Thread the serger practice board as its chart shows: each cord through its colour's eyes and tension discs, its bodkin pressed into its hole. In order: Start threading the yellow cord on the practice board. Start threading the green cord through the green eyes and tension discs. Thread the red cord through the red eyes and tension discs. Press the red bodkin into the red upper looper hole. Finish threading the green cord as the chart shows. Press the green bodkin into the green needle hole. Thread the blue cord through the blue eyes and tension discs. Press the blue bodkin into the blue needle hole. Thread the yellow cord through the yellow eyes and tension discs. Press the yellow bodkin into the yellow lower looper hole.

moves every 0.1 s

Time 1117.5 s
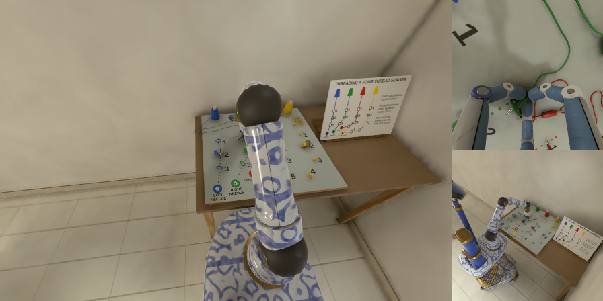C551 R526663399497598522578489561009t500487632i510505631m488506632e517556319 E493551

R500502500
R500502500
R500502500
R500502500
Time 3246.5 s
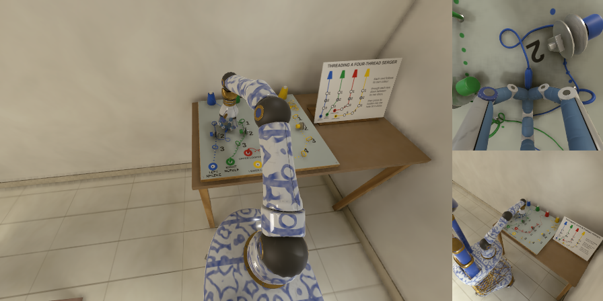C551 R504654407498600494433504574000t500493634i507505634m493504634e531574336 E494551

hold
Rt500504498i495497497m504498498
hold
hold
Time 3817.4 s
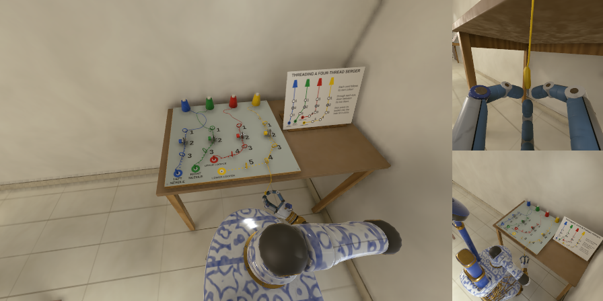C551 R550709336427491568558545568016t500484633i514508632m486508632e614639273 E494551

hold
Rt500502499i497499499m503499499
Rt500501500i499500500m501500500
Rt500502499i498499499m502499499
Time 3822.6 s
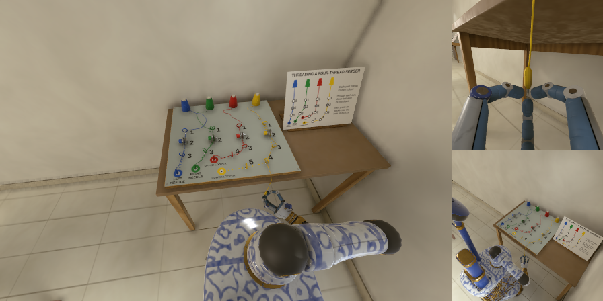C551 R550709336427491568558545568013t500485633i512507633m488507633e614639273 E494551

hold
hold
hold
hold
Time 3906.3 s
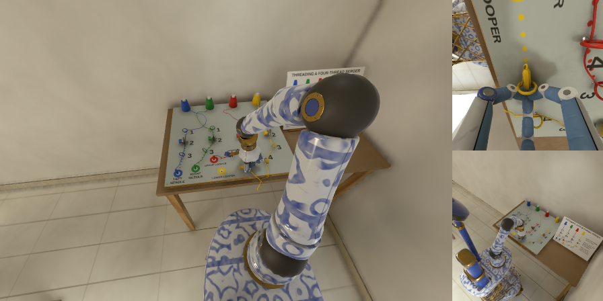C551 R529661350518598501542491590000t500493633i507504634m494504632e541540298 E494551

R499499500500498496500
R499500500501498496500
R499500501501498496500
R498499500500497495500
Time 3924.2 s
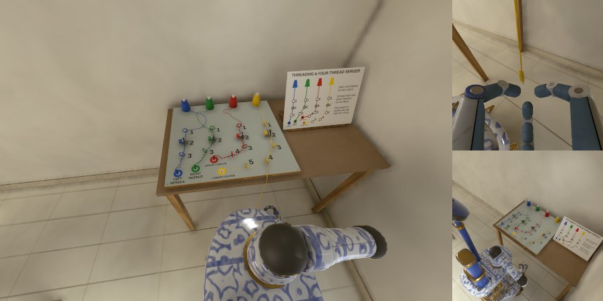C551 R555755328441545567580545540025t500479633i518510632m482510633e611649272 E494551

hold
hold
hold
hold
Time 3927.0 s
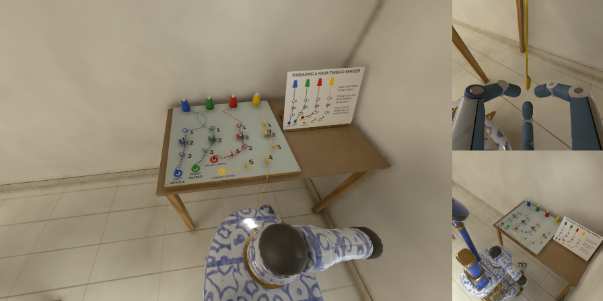C551 R549756330441545567580545540025t500479633i518510632m482510633e610652271 E494551

R492503506
R493504507
R494505507
R495504506
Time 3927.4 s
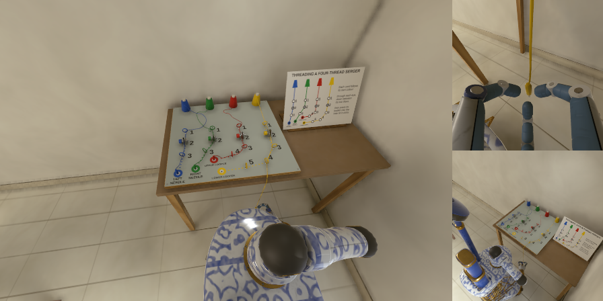C551 R546758333441545567580545540025t500479633i518510632m482510633e608655273 E494551

R496503505
R496503504
R497502503
hold
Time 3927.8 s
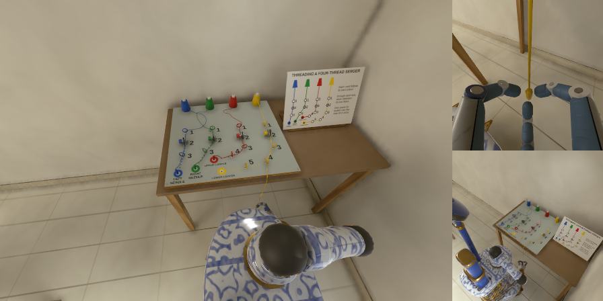C551 R544759335441545567580545541025t500479633i518510632m482510633e607656274 E494551

hold
R500500500t500504500i498499500m503499500
Rt500506500i496497500m504498500
Rm504497500
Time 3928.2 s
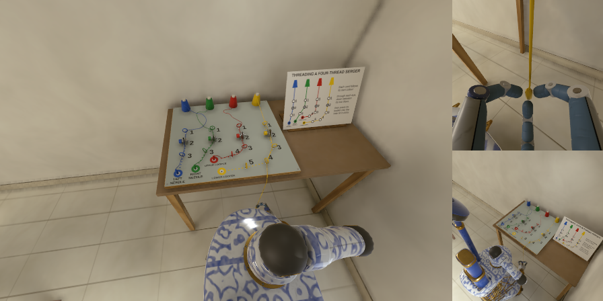C551 R544759335441545567580545540019t500483633i515509632m485509633e607656274 E494551

Rt500505500i496497500m504497500
Rt500504500i496498500m504497500
Rt500501499i498499499m503499499
Rt500501498i497499498m503499498
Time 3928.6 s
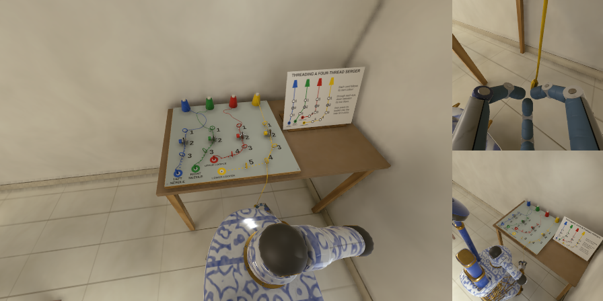C551 R544759335441545567580545540010t500487632i512507632m489506632e607656274 E494551

Rt500500499i499500500m501500500
Rt500502499i498499499m502499499
Rt500501500i499499500
Rt500501500
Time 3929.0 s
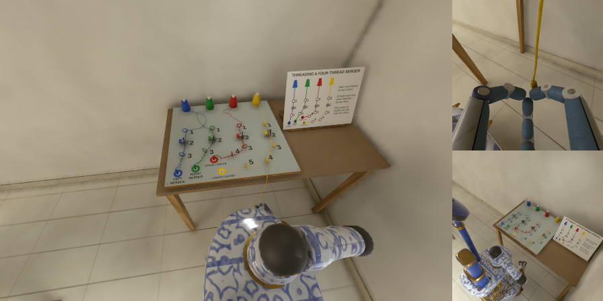C551 R544759335441545567580545540007t500488631i510506631m491506631e607656274 E494551

Rt500500501i500500501m499500501
Ri499500500m501499500
Ri500500501m499500501
hold
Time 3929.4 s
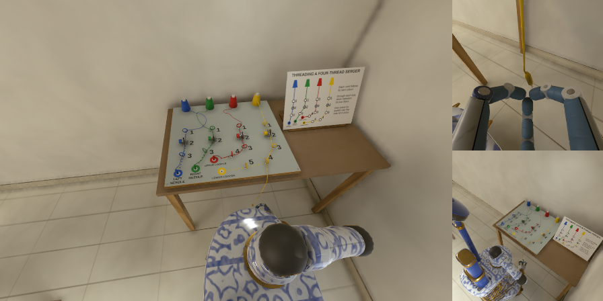C551 R544759335441545567580545540007t500488632i510506632m491505632e607656274 E494551

Rm499501501
hold
hold
hold
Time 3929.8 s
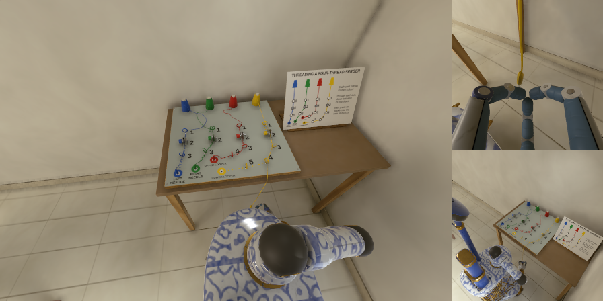C551 R544759335441545567580545540008t500488632i510506632m490506633e607656274 E494551

hold
hold
hold
hold
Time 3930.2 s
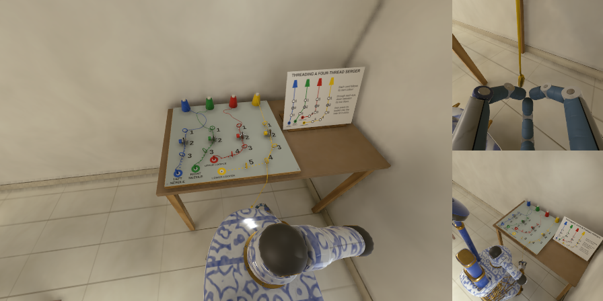C551 R544759335441545567580545540008t500488632i510506632m490506633e607656274 E494551

hold
hold
hold
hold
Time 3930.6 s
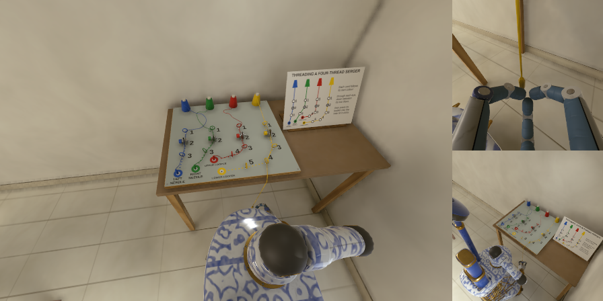C551 R544759335441545567580545540008t500488632i510506632m490506633e607656274 E494551

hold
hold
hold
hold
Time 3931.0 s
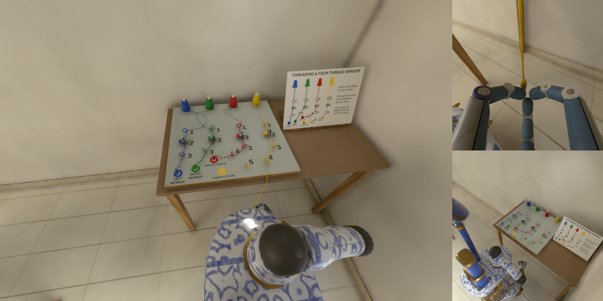C551 R544759335441545567580545540008t500488632i510506632m490506633e607656274 E494551

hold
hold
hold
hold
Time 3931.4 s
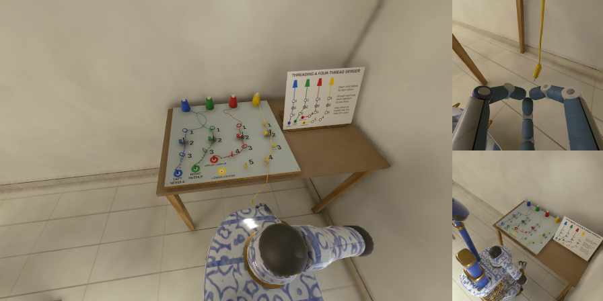C551 R544759335441545567580545540008t500488632i510506632m490506633e607656274 E494551

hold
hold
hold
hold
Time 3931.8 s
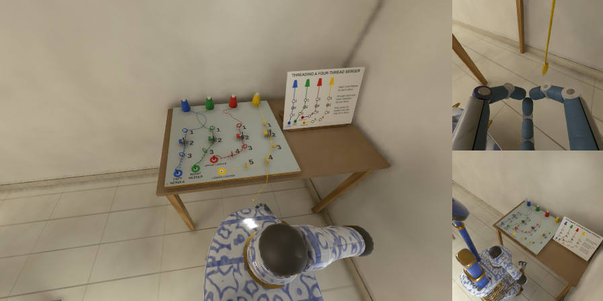C551 R544759335441545567580545540008t500488632i510506632m490506633e607656274 E494551

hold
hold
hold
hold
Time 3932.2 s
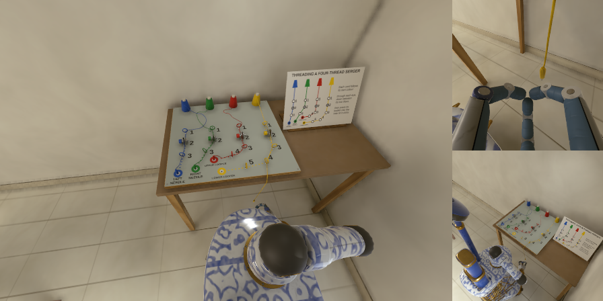C551 R544759335441545567580545540008t500488632i510506632m490506633e607656274 E494551

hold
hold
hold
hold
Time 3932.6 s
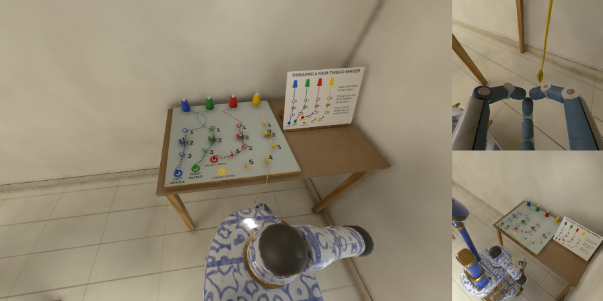C551 R544759335441545567580545540008t500488632i510506632m490506633e607656274 E494551

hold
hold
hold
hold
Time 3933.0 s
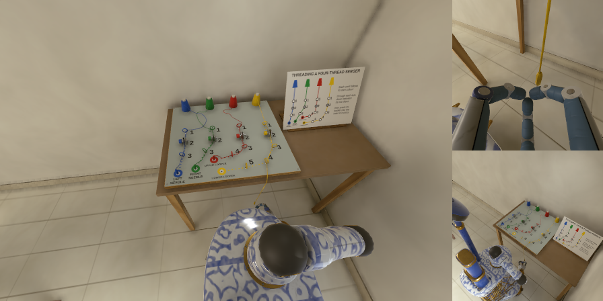C551 R544759335441545567580545540008t500488632i510506632m490506633e607656274 E494551

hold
R503498496t500495500i505503500m495503500
R507495492t500491500i508504500m492504500
R510493490m493504500
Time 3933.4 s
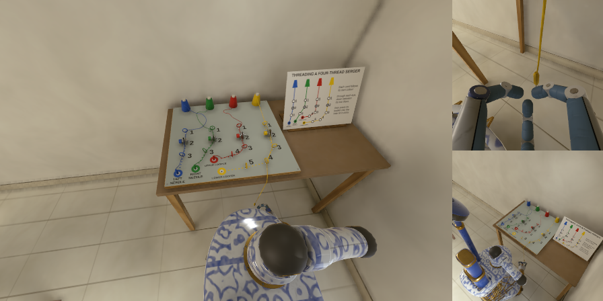C551 R546758333441545567580545540019t500482632i515509632m485509632e608655273 E494551

R510492490499500499500
R509490491496500496500
R508488491492500492500
R507488493490500491500
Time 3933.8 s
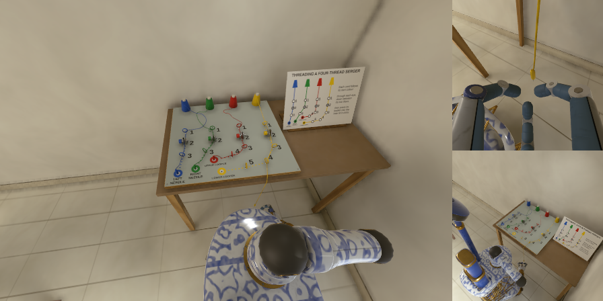C551 R550754328445556563584541536025t500479632i518510632m482510633e612647268 E494551

R505490494490500493500
R502494497494500496500
hold
hold
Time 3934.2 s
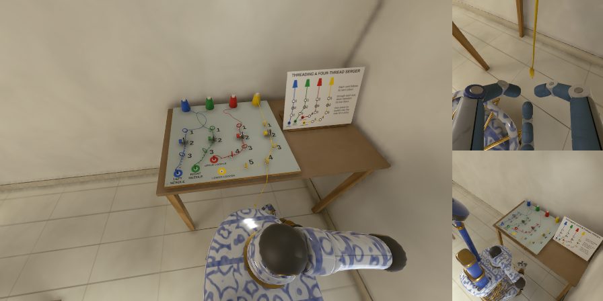C551 R551752327449563558586539533025t500479632i518510632m482510633e614642264 E494551

hold
hold
hold
hold
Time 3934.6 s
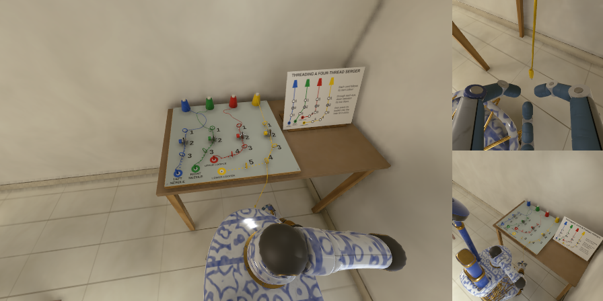C551 R551752327448563558586539533025t500479632i518510632m482510633e614642264 E494551

hold
hold
hold
hold
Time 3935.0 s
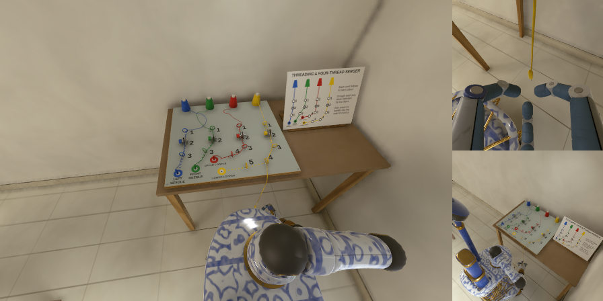C551 R551752327448563558586539533025t500479632i518510632m482510633e614642264 E494551

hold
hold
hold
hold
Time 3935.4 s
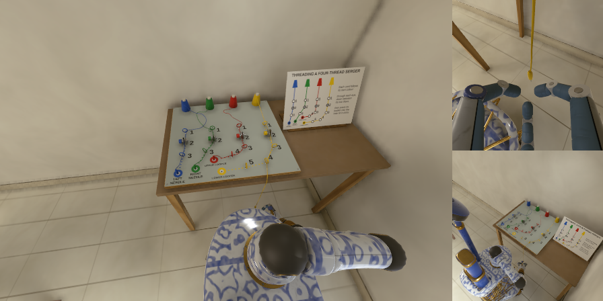C551 R551752327448563558586539533025t500479632i518510632m482510633e614642264 E494551

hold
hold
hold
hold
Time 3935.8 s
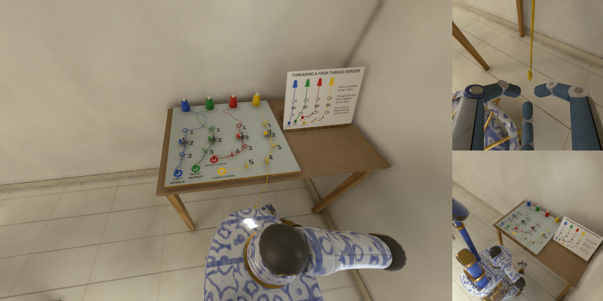C551 R551752327448563558586539533025t500479632i518510632m482510633e614642264 E494551

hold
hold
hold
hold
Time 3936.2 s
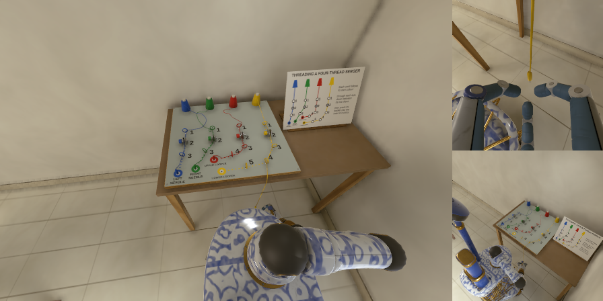C551 R551752327448563558586539533025t500479632i518510632m482510633e614642264 E494551

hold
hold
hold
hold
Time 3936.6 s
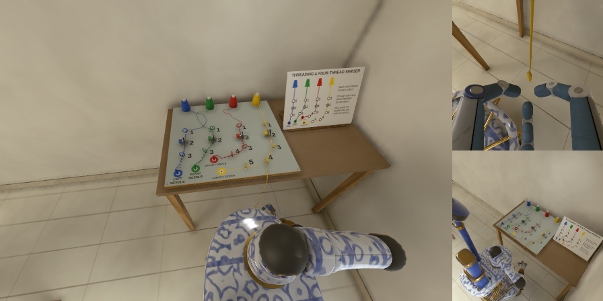C551 R551752327448563558586539533025t500479632i518510632m482510633e614642264 E494551

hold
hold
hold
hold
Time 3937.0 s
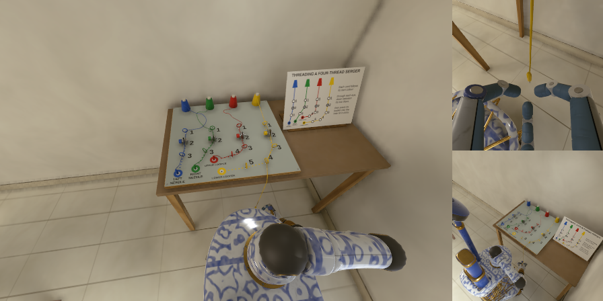C551 R551752327448563558586539533025t500479632i518510632m482510633e614642264 E494551

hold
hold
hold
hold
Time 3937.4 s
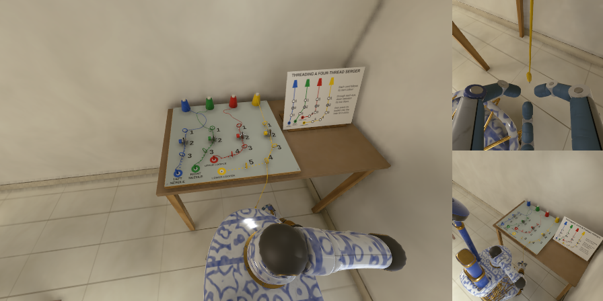C551 R551752327448563558586539533025t500479632i518510632m482510633e614642264 E494551

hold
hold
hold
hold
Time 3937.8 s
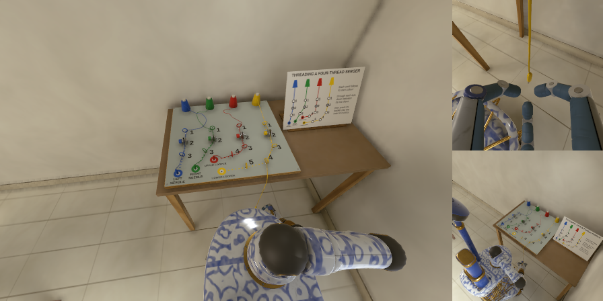C551 R551752327448563558586539533025t500479632i518510632m482510633e614642264 E494551

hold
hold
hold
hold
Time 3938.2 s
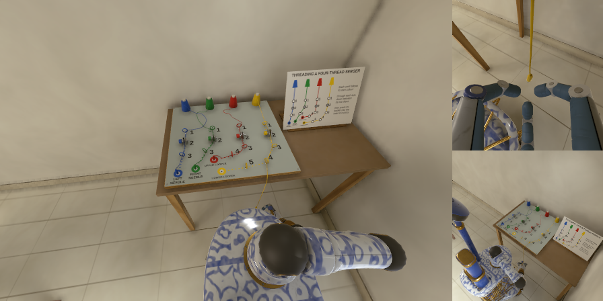C551 R551752327448563558586539533025t500479632i518510632m482510633e614642264 E494551

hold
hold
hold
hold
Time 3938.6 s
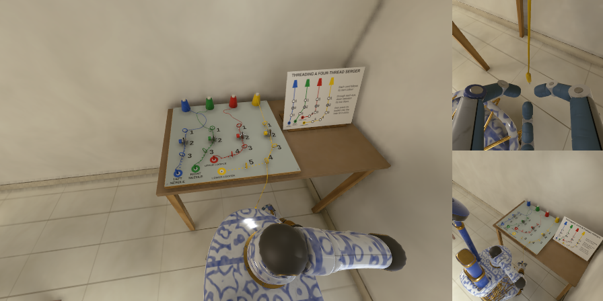C551 R551752327448563558586539533025t500479632i518510632m482510633e614642264 E494551

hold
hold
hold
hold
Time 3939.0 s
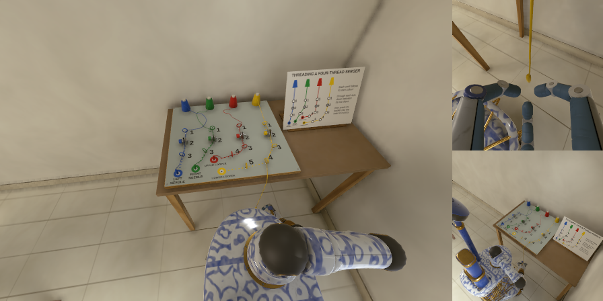C551 R551752327448563558586539533025t500479632i518510632m482510633e614642264 E494551

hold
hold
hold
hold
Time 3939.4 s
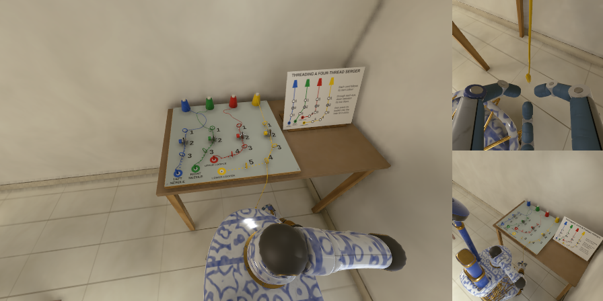C551 R551752327448563558586539533025t500479632i518510632m482510633e614642264 E494551

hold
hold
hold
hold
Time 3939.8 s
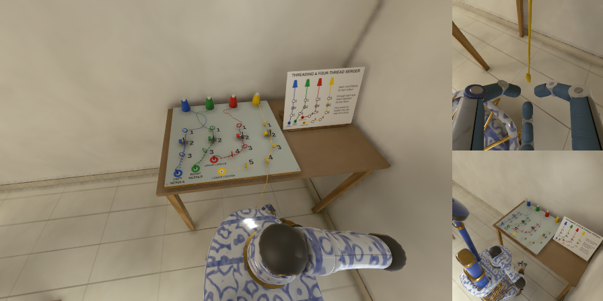C551 R551752327448563558586539533025t500479632i518510632m482510633e614642264 E494551

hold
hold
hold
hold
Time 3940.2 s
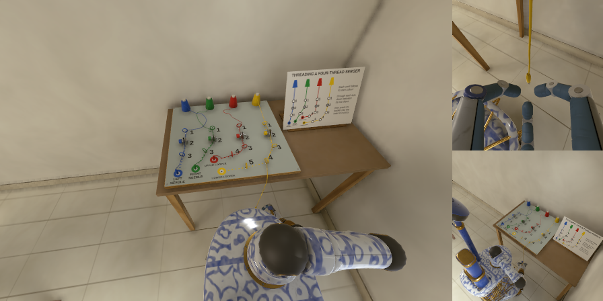C551 R551752327448563558586539533025t500479632i518510632m482510633e614642264 E494551

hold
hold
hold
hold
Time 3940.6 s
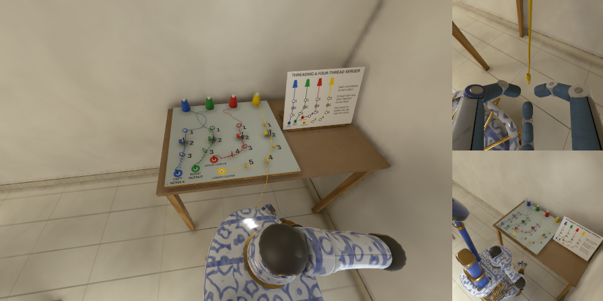C551 R551752327448563558586539533025t500479632i518510632m482510633e614642264 E494551

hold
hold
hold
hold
